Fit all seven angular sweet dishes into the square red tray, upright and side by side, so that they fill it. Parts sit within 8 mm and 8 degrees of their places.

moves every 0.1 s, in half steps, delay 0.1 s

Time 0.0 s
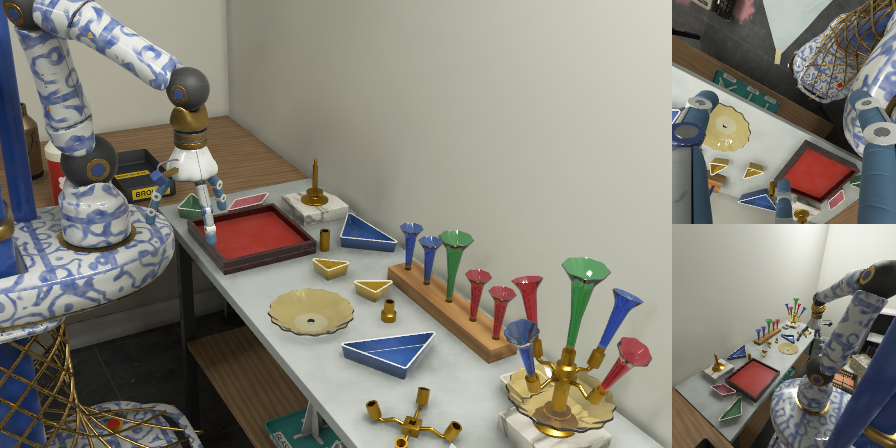C526 R439662585501600500451500587142t500418647i571541647m429541647e368571611

hold
R502500501t500506500i495497500m505497500
R504502501t500512500i490494500m510494500
R506504502t500511500i490494500m510494500
Rt500509499i491495499m509495499
R500500500t500506500i491495500m509495500
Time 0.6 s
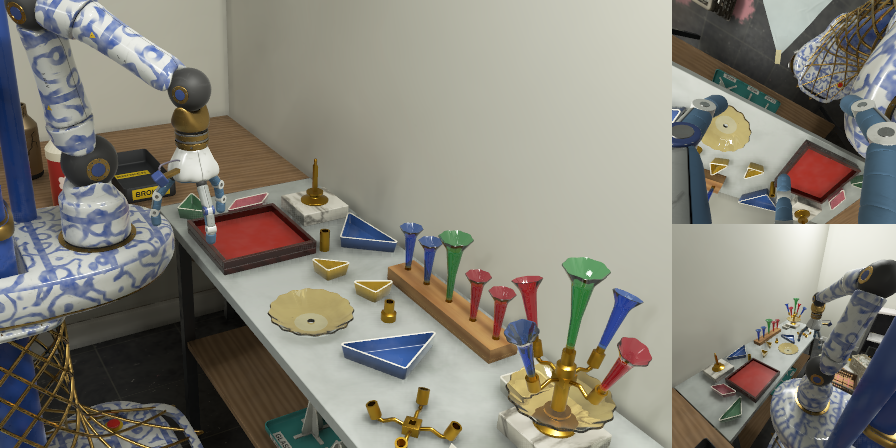C526 R440663585501600500452500587126t500429647i561535647m439535647e369571612

Rt500505500i490495500m510495500
Rt500506500i490494500m510494500
Rt500507500i490494500m510494500
Rt500508500i490494500m510494500 B500498500
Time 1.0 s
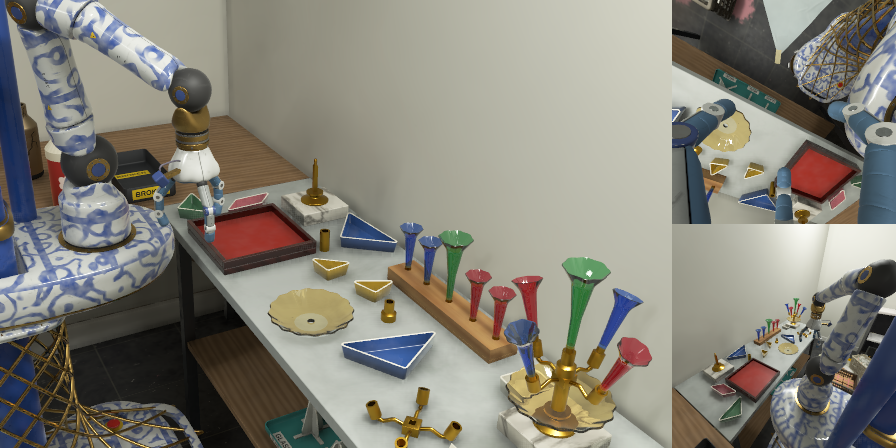C526 R440663585501600500451500587100t500438647i549528647m451528647e369571612

Rt500508500i490494500m510494500 B501492500
Rt500508500i490494500m510494500 B501483500
Rt500508500i490494500m510494500 B502472500
Rt500508500i489494500m511494500 B503463500
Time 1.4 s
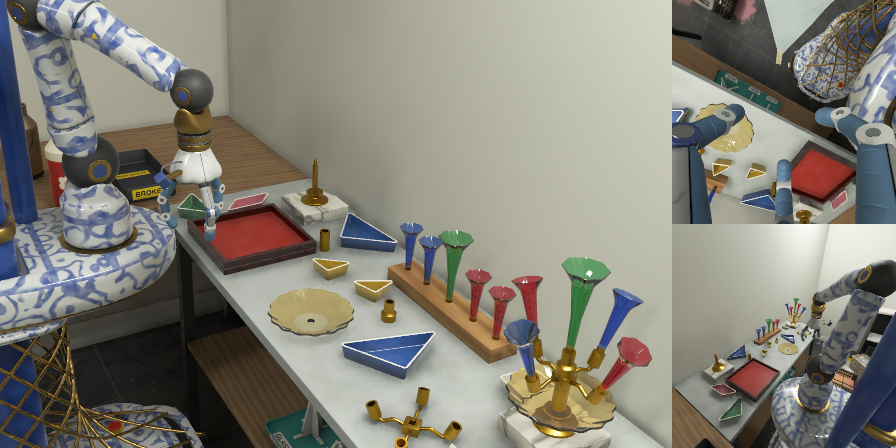C526 R442663582501600500451500587078t500447647i538522647m462522647e371571609

Rt500511500i489494500m511494500 B504457500
Rt500512500i489494500m511494500 B504452501
Rt500512500i489494500m511494500 B504450501
Rt500512500i490494500m510494500 B504449500
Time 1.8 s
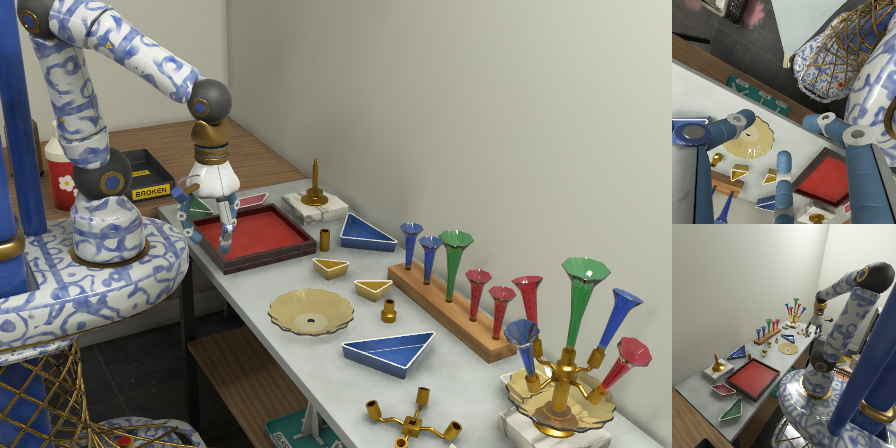C526 R454663565501600500451500587047t500461647i524514647m476514647e384571589

Rt500513500i495497500m505497500 B504451500
Rt500513500i496498500m504498500 B504455500
Rt500505500i496498499m504498499 B503462500
Rt500508496i486492493m514492493 B501470499
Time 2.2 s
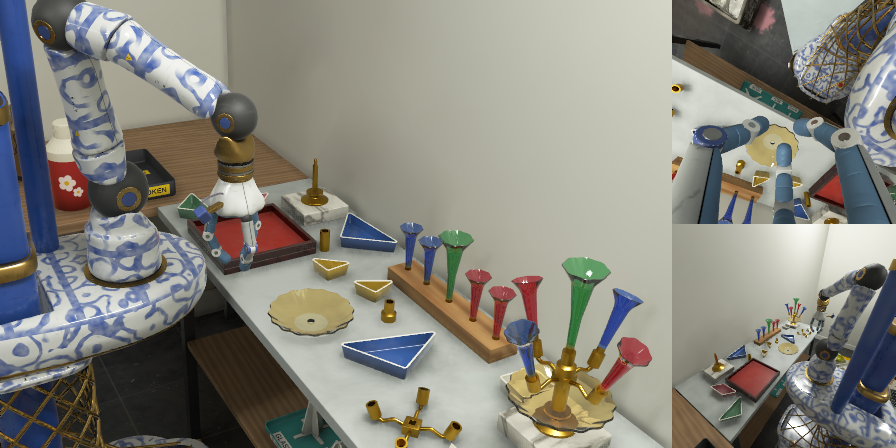C526 R463662550502600500451501587025t500477647i517510647m483510647e397570574

Rt500504500i500499500m500499500 B501479500
Rt500506498i495497497m505497497 B501489500
Rt500497502i506504503m494504503
Rt500500501
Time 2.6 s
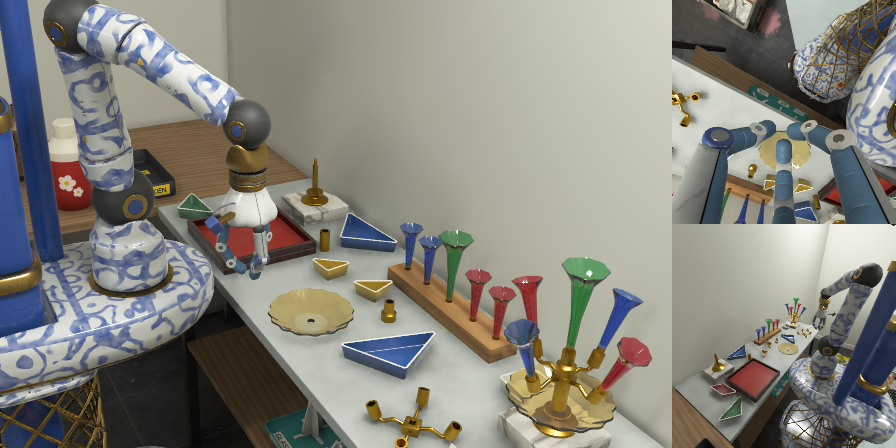C526 R469662542501600500451500587011t500483645i510506644m490506644e402570569

Ri505503502m495503502
hold
hold
R512508504497508498500
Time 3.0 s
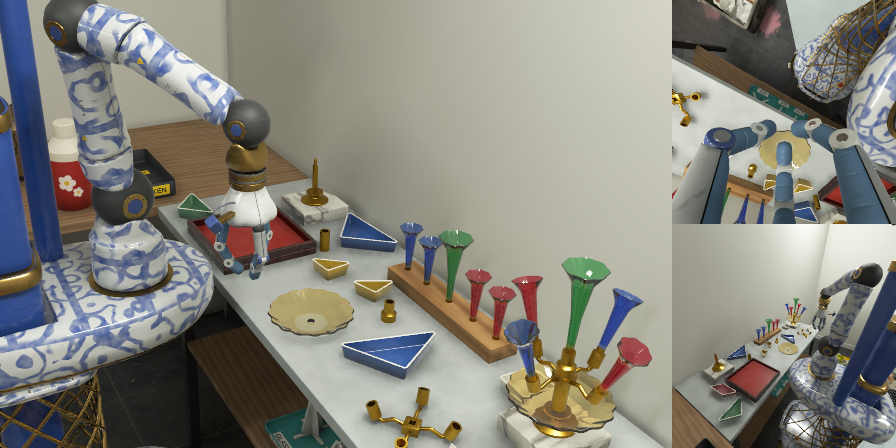C526 R469662542501600500451501587019t500482647i515509646m485509646e402570570

R522514515495518493500
R530524529496530492500
R539532544501542493500
R549540557503556493500
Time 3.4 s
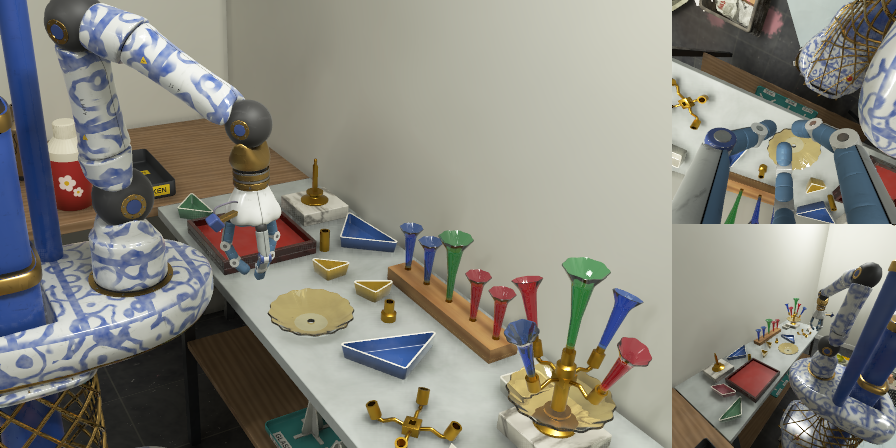C526 R473665547505600496467505594020t500482647i515509646m485509646e404569573

R556544565505564491500
R559544567506566487500
R557546569508566483500
R557546569511566480500
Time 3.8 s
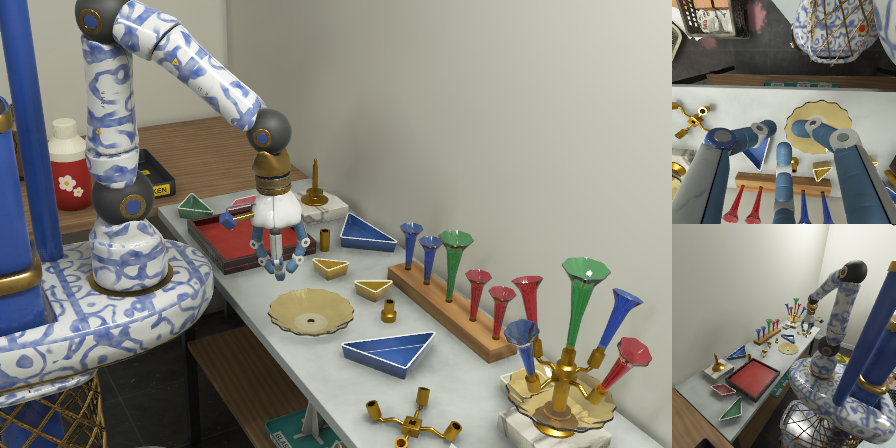C526 R483673560510599495508504600020t500482647i515509646m485509646e413568580

R557546569513566480500
R559546567517564478500
R559546567519564479500
R559544567522564485500
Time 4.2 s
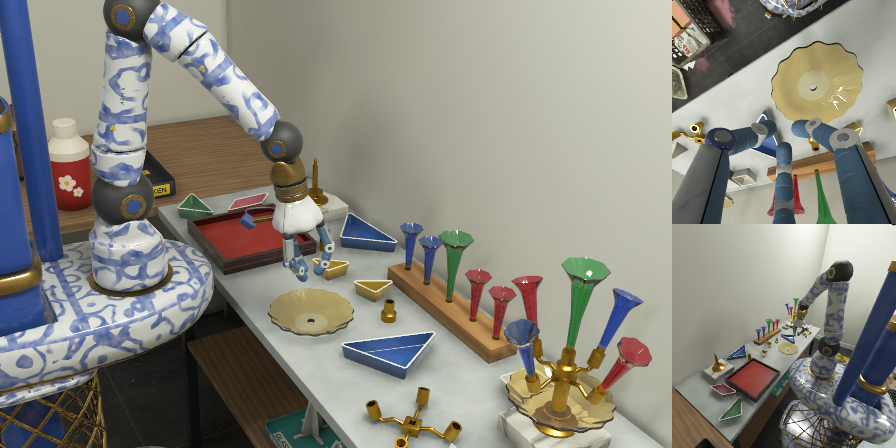C526 R494682575522597496554491584020t500482647i515509646m485509646e422569587

R560544569524564489500
R560544569526564493500
R557544569527564501500
R559544567527562511500
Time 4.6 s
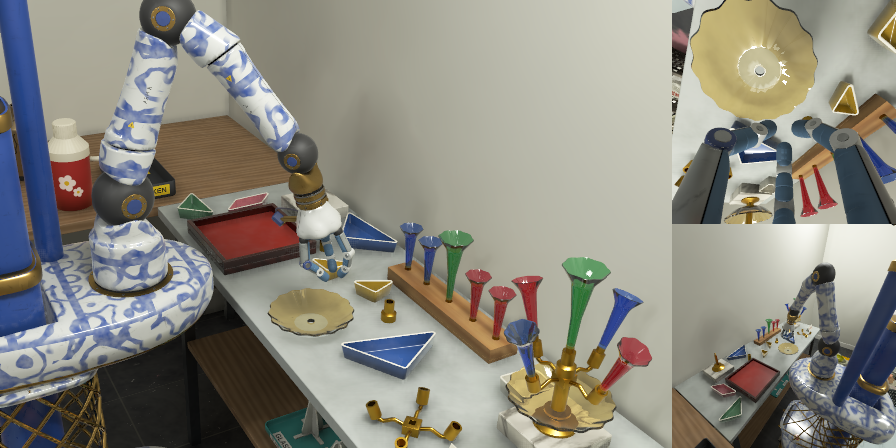C526 R508692592529596501587473541020t500482647i515509646m485509646e439575600

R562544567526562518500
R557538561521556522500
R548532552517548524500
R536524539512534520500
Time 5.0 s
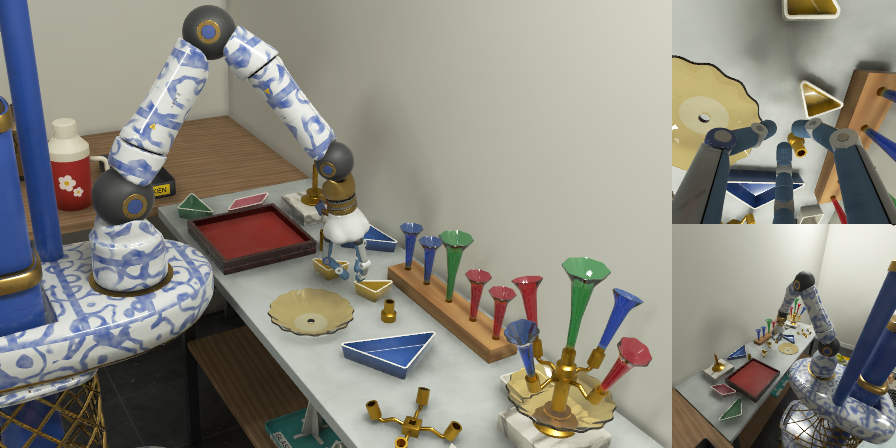C526 R519700606516599506599484495020t500482647i515509646m485509646e454586612

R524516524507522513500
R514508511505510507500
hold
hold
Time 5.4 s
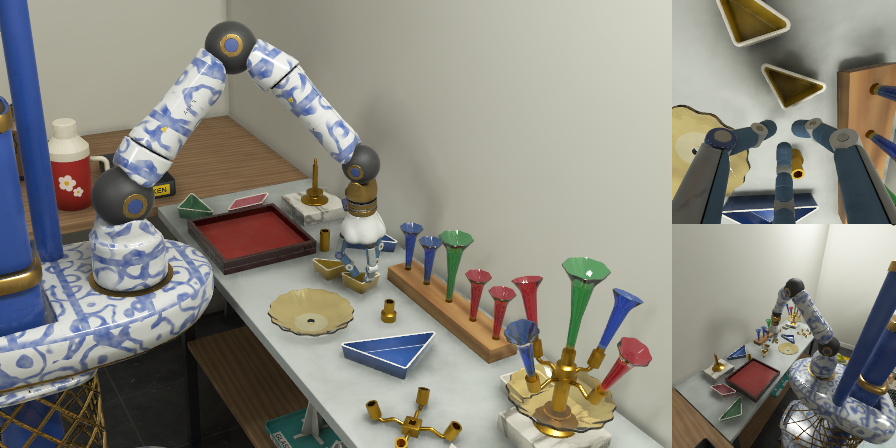C526 R522703611508599509598494481020t500482647i515509646m485509646e458590615

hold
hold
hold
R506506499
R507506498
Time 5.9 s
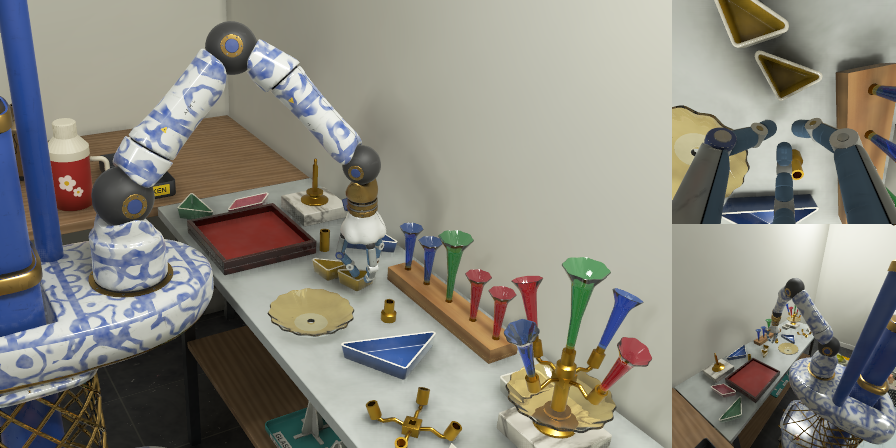C526 R522703611508599510598494481020t500482647i515509646m485509646e458590614

hold
hold
R495502509500502500500
R488502521500504500500e470488522
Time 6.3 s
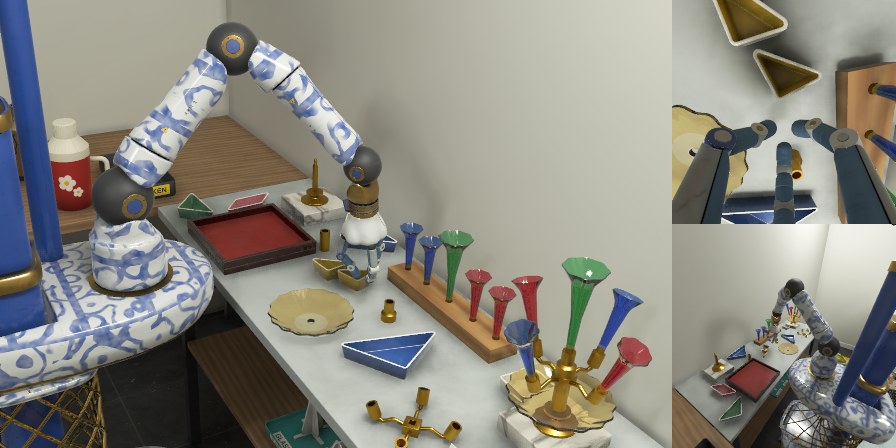C526 R523703611508599510598494481020t500482647i515509646m485509646e458590614

R478502534500506500500
R473502540500508500500
R478500537500508500500
R484502526
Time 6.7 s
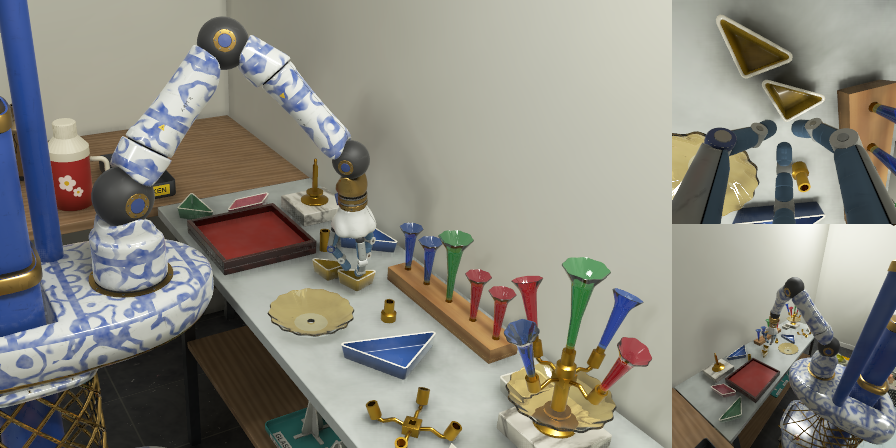C526 R517702620509599509597493475020t500482647i515509646m485509646e452588619

R493504512
hold
R503502500
hold
R504502498500502500500
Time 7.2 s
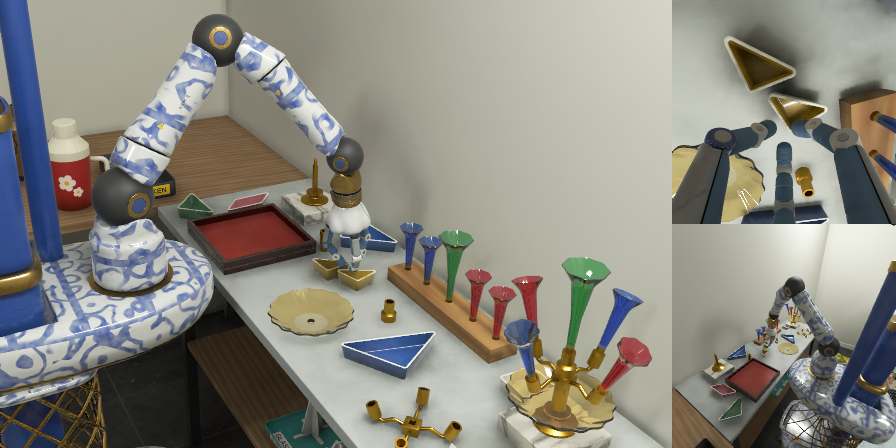C526 R515702621509599509597493475020t500482647i515509646m485509646e451588620

R504504498
R503508500
R502516501
R499526502
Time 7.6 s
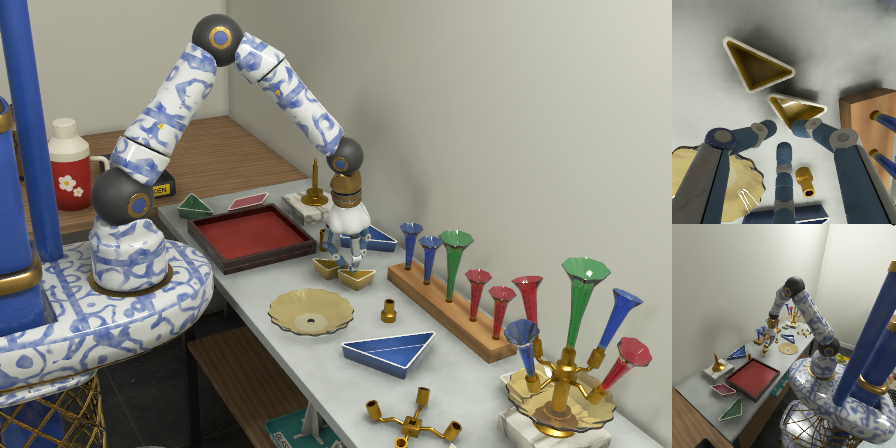C526 R515703621510599509596493474020t500482647i515509646m485509646e452588620

R499536502
R499538502499502502500
R502534501
R503528500500500500500
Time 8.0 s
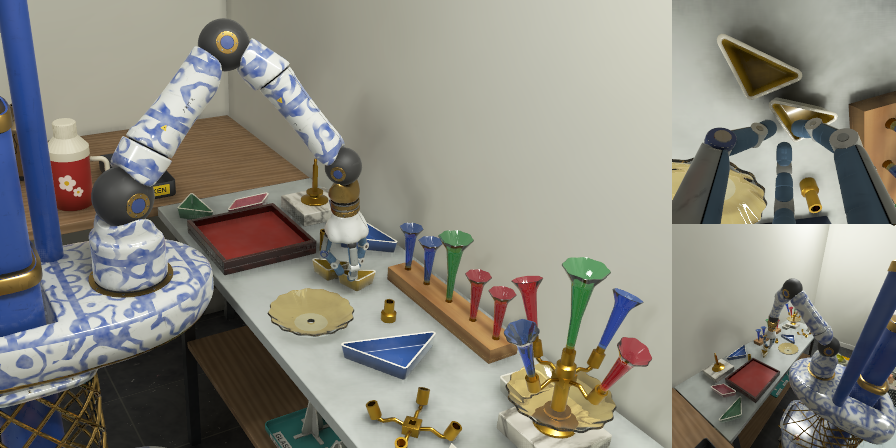C526 R514710622509599508596494473020t500482647i515509646m485509646e455591621

R504518498
R504510498
R503506500
hold
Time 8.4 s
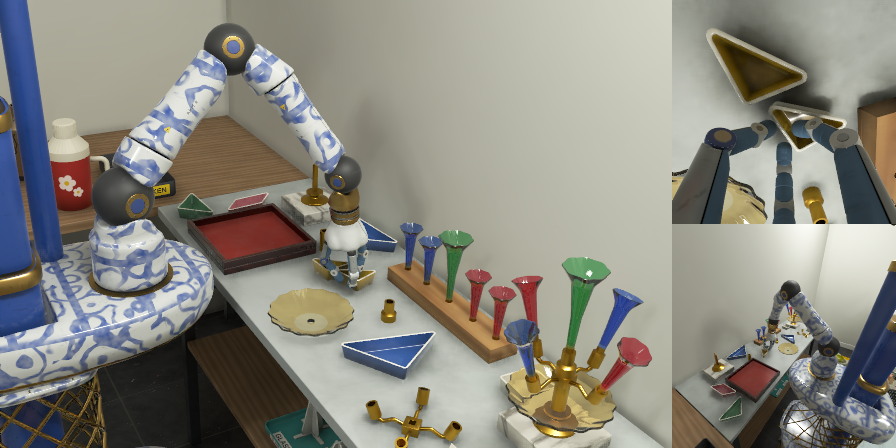C526 R515713622509599509596493473020t500482647i515509646m485509646e456592621

hold
Rt500505500i496497500m504497500
hold
Rt500505500i496497500m504497500
Rt500505500i496498500m504498500
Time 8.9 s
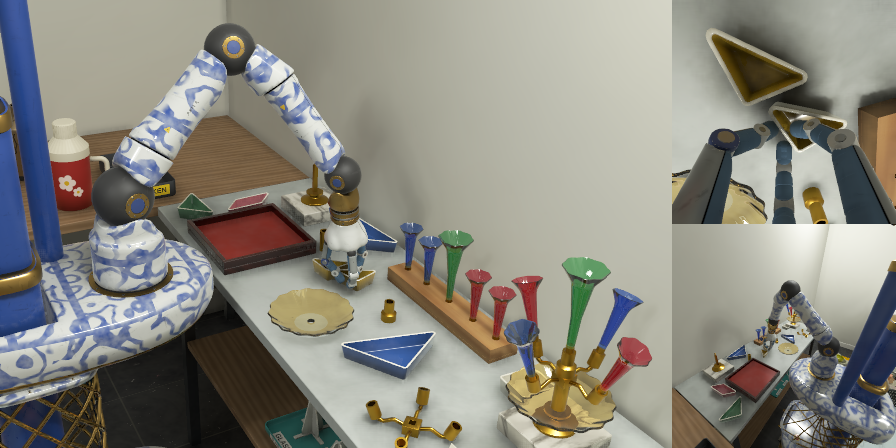C526 R515713622509599509596493473012t500486647i512507647m488507647e456592621

Rt500505500i496498500m504498500
Rt500505500i495498500m504498500
Rt500506500i500500499m505497500
R503504500i500500499m503499500
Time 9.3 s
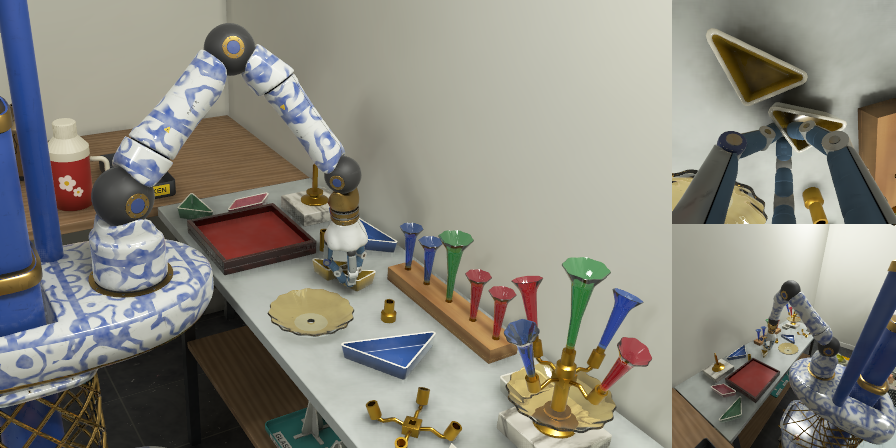C526 R515713622509599509596493473006t500490647i510506648m491505647e456592621

Rt500511494i485491491m513493492
Rt500519486i472483480m524486480
Rt500526479i465479469m531481469
Rt500525481i467480471m530483471
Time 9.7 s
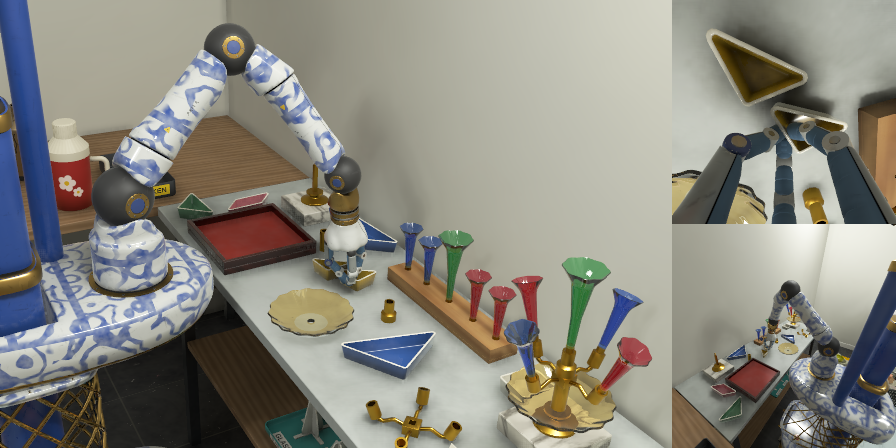C526 R514713622509599509596493473000t500494646i509506646m494503646e456592621

R503500500i467480471
R503496500t500525482m530483472
R503484500
R504470498
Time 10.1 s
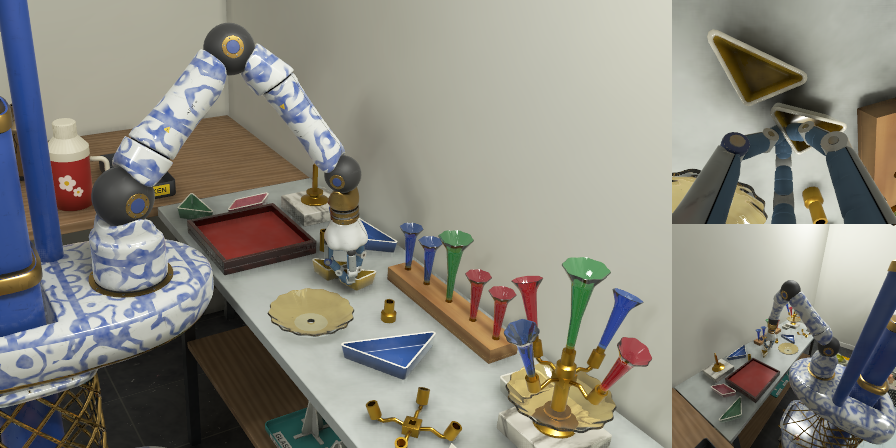C526 R514712622509599509596494473000t500494646i509505646m494503645e455591621

R504456498
R503444500
R503446500
R504460498
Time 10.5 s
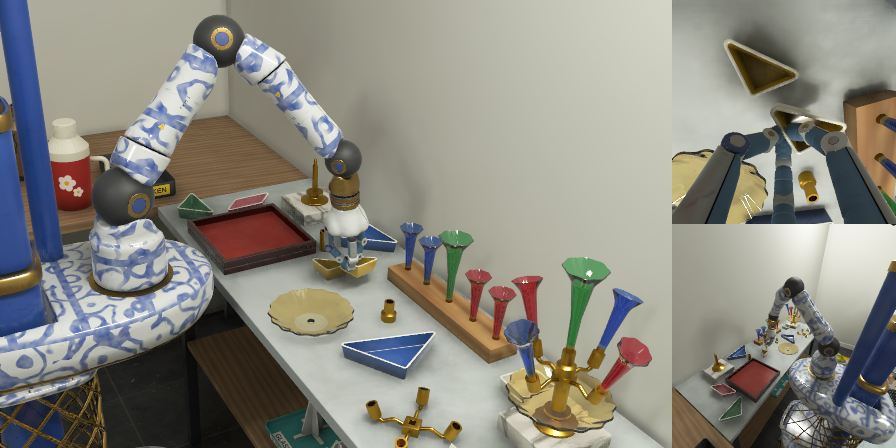C526 R514701622509599509596493473000t500494646i509505646m494503645e449586619

R506480499
R504494501
hold
hold
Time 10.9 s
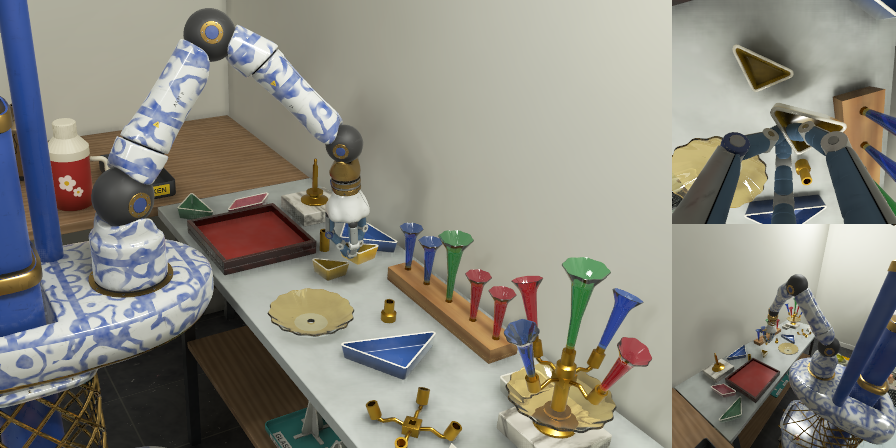C526 R514696622509599509596493473000t500494646i509505646m494503645e447585619

R502502501498492499500
R498502506497482500500
R493504512496470499500
R490504515494458498500
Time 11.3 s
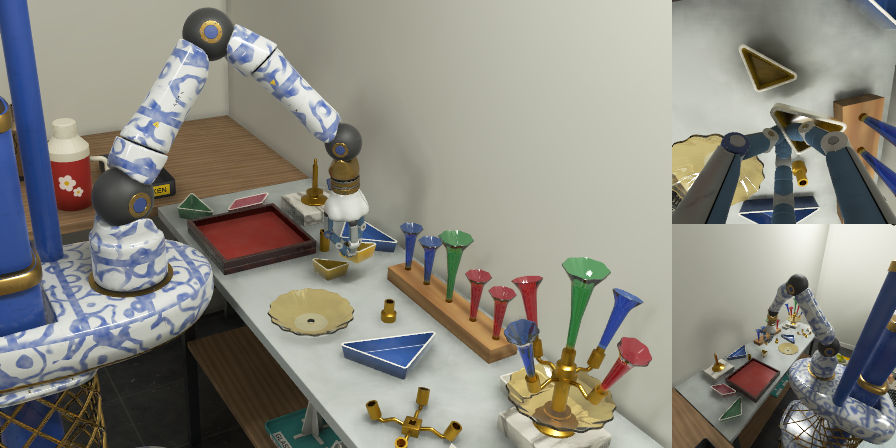C526 R513696623509599508599492486000t500494646i509505646m494503645e447585618

R487504520493446499500
R486504524493438499500e477490507
R483504527491436498500e475490508
R483502527491436498500
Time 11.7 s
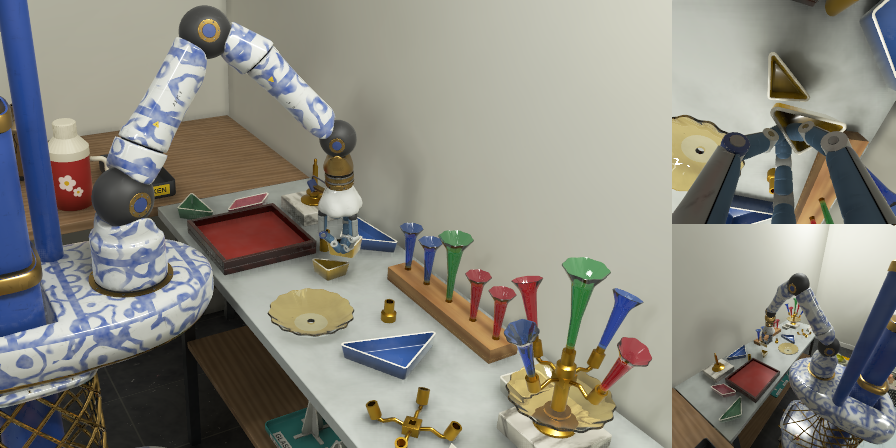C526 R510697628508600506597491524000t500494646i509505646m494503645e445584619

R484502526492436501500
R484504526493436502500
R484504526493436502500
R483504525493436502500
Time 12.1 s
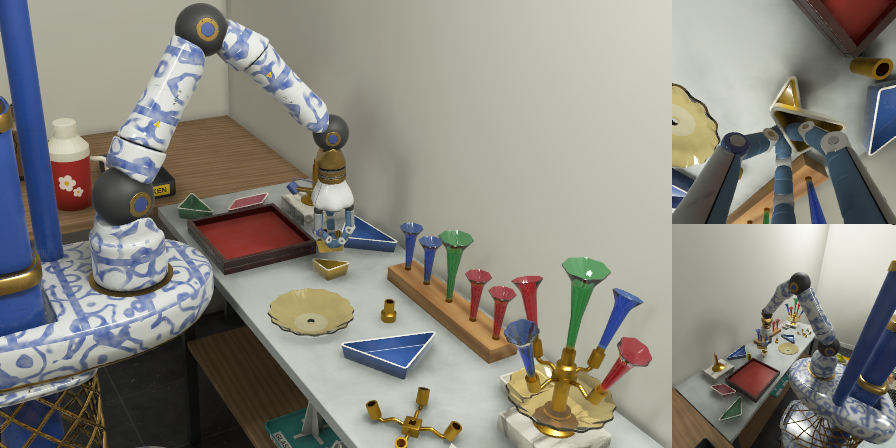C526 R506697634506600502574494567000t500494646i509505646m494503645e444583618

R484504526493434502500
R484502526493434502500
R483502525495436503500
R482504526495436503500
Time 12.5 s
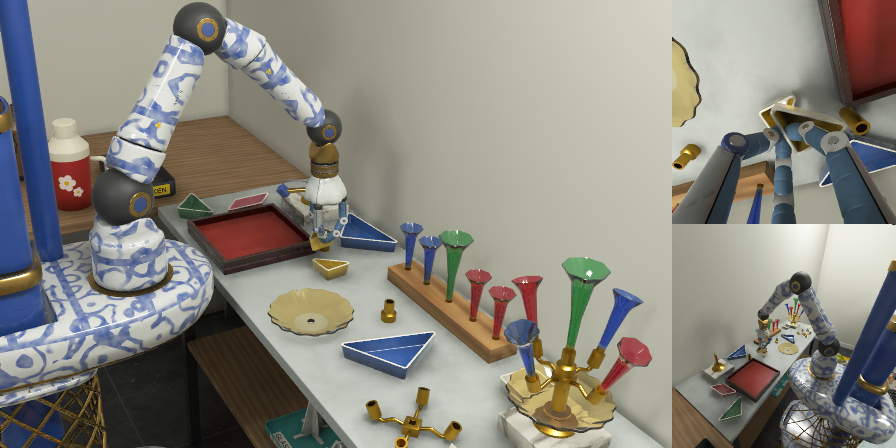C526 R501697640504600499527500596000t500494646i509505646m494503645e443582618

R484504526493436505500
R484504526495436506500
R484504526495436506500e487500510
R483504527495436506500
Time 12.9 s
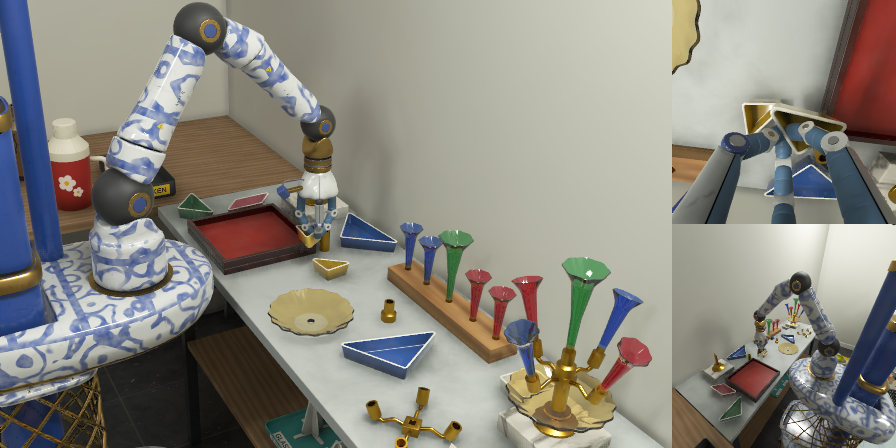C526 R497697645502600496484504599000t500494646i509505646m494503645e443582618

R483506527495436506500
R483508525497436507500
R483508525497436507500
R484508526497434507500
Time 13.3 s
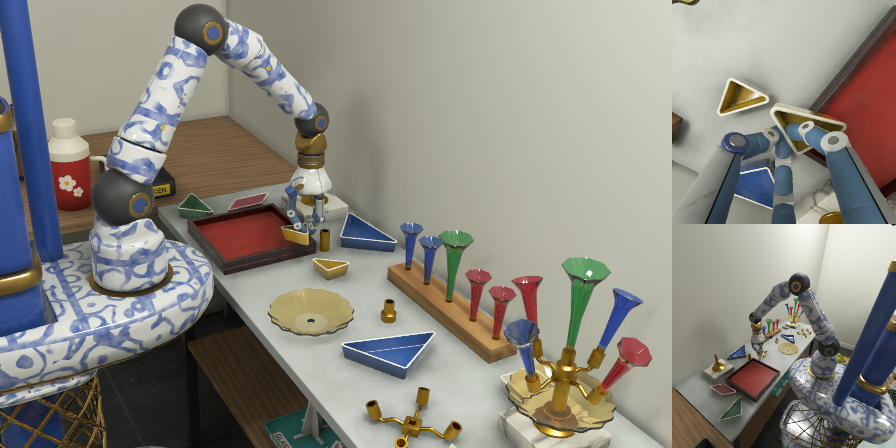C526 R492698651501600493440506580000t500494646i509505646m494503645e443583620

R484508526497434507500
R484508526498436509500
R482508526497436510500
R483508527497436510500
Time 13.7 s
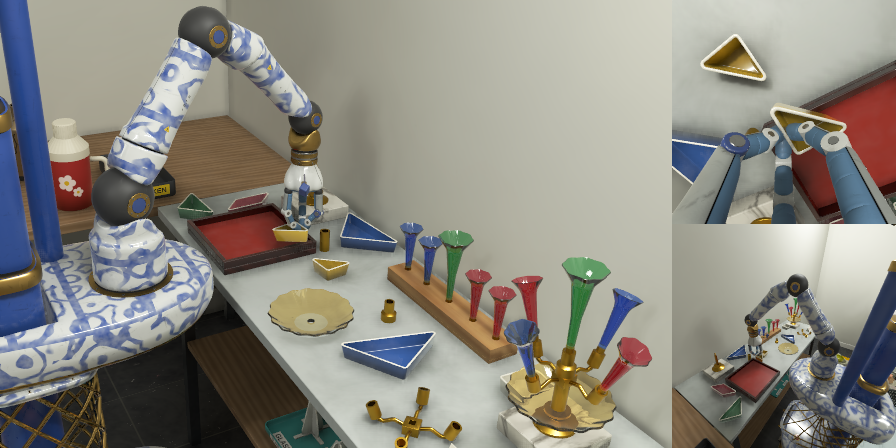C526 R488699657499599489406503535000t500494646i509505646m494503645e445585621

R483510527498436512500
R483510525498438512500e496508517
R485508522498444509500
R487506520498452509500
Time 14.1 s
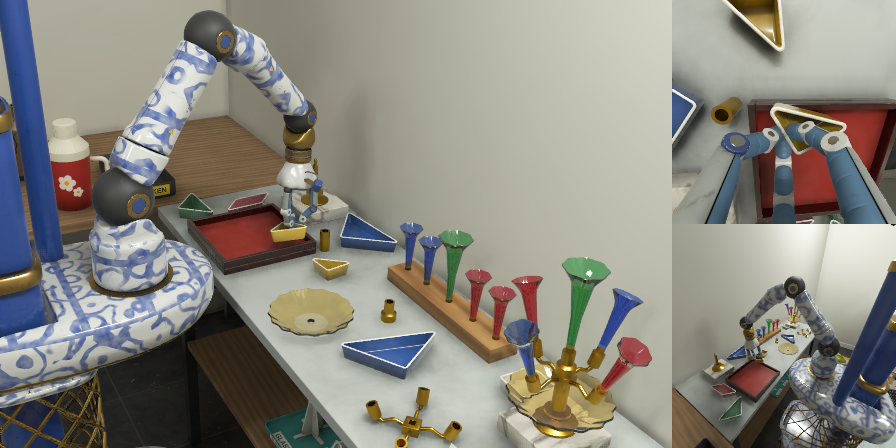C526 R484701662498599486400497494000t500494646i509505646m494502645e447587623

R493506515499464507500
R498504509501478506500
R498502503500490503500
R501502498
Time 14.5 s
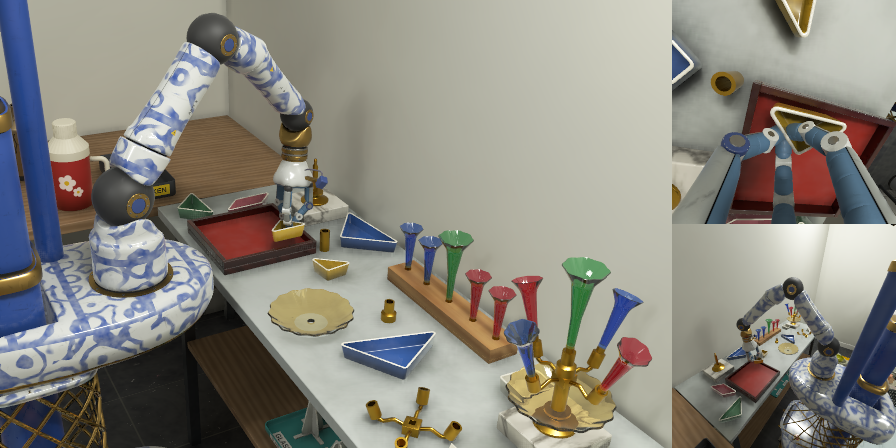C526 R482701665497599485404492471000t500494646i509505646m494502645e448588624

hold
hold
R504506501
R509514502497500500500
R509522502
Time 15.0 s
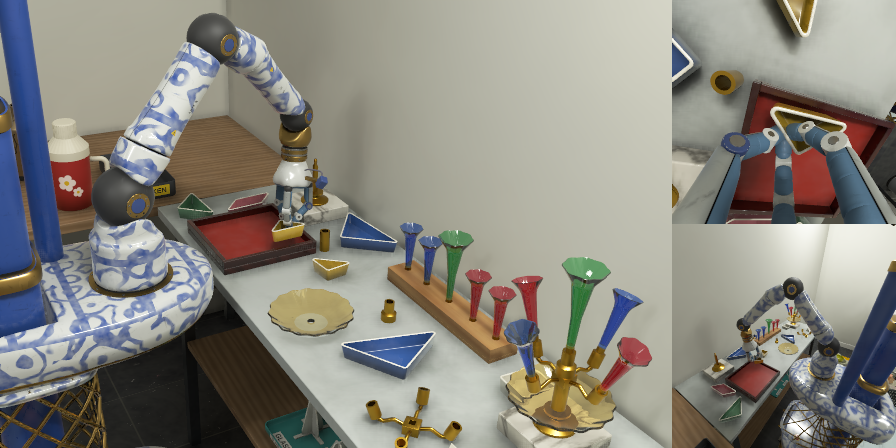C526 R482702665497599485405492471000t500494646i509505646m494502645e449589625

R507530501
R506530499
R504528498499502502500
R504520498
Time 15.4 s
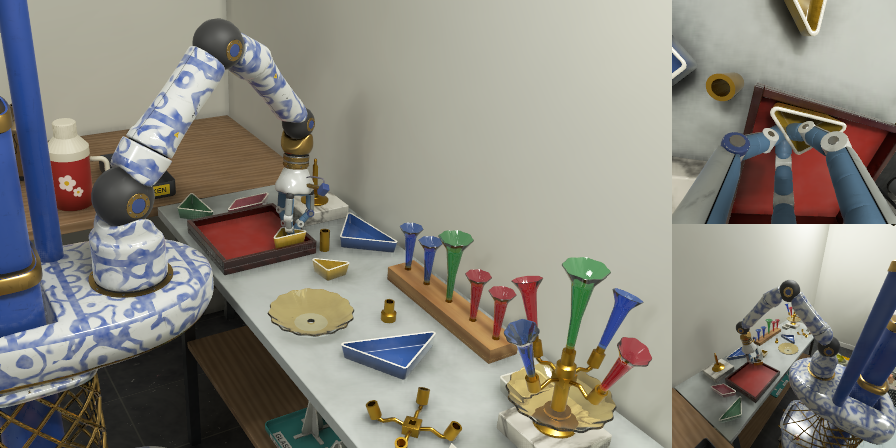C526 R483707665497599483405492471000t500494646i509505646m494502645e450592627

R502512497500500500500
R502506497
hold
hold
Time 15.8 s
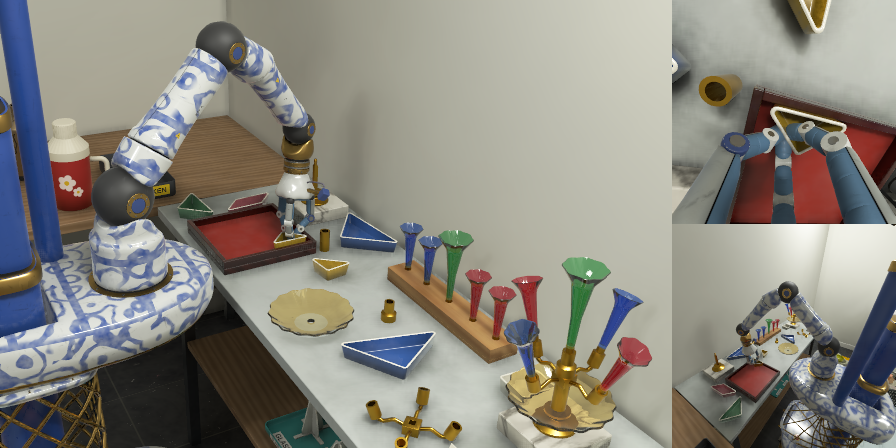C526 R483709665497599483404492472000t500494646i509506646m494503645e451593628

Rt500514492i481489488m517491488
Rt500499500i499500500m501500500
Ri501500500m499500500
Rt500499500i501500500m499501500
R502506497t500499499i501500499m499501499
Rt500498499i502501499m499501499
Rt500492500i506503499m494504500
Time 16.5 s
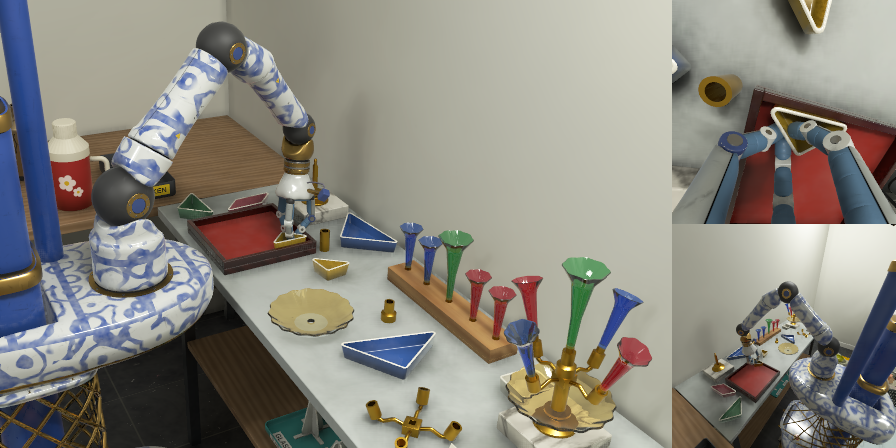C526 R483710665497598483404492472004t500491646i511507647m492503646e451593628

Rt500491500m493506501
Ri503501500
Rt500498501i500500501m498502501
R503498500i499499501
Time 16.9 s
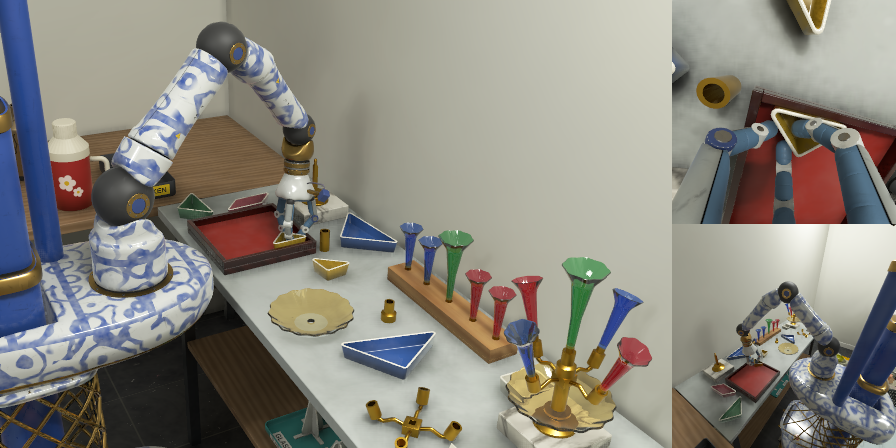C526 R483710665497598483404492472019t500483646i516509646m486508646e452593628

R503490500
R500478503
R496466505503502500500
R484462513510508498500t500499500i501501500m499500500
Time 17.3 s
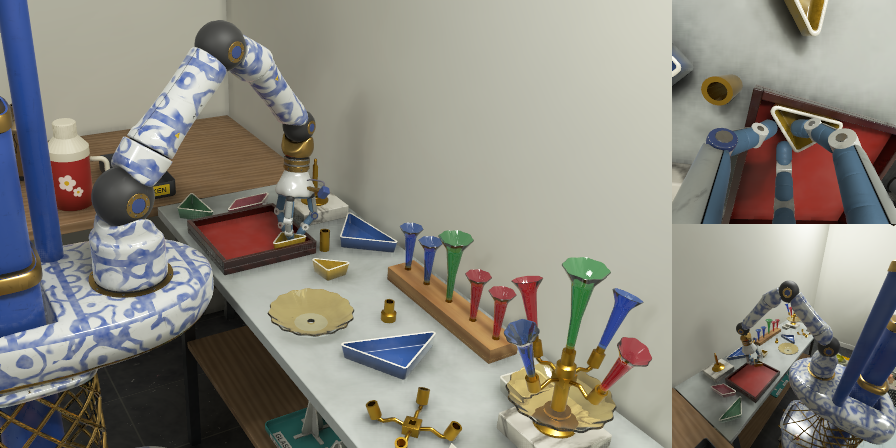C526 R483707665497598483404492472018t500483647i515508647m486508647e451592627

R464466525518514494500
R443478542527520491500
R425492555537526489500
R416502563539532490500
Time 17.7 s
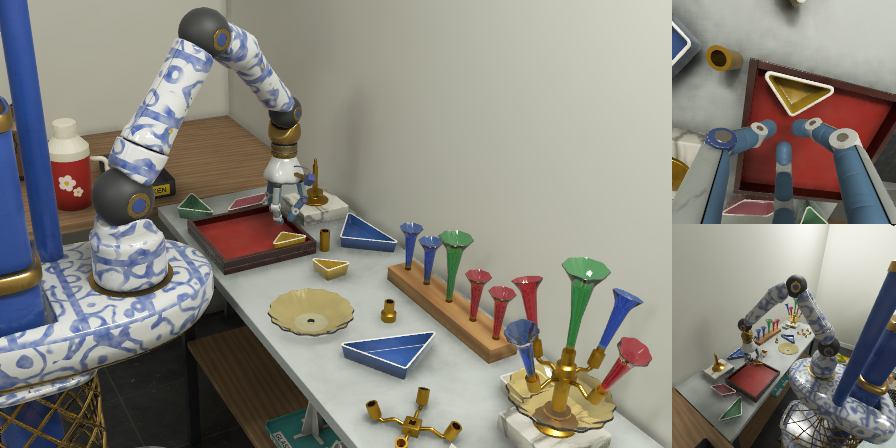C526 R475700671500600496402499480020t500482647i516509647m485508647e443584622

R408506567536534493500
R405508570529534502500
R406508573517534514500
R410510574506532528500e474518551
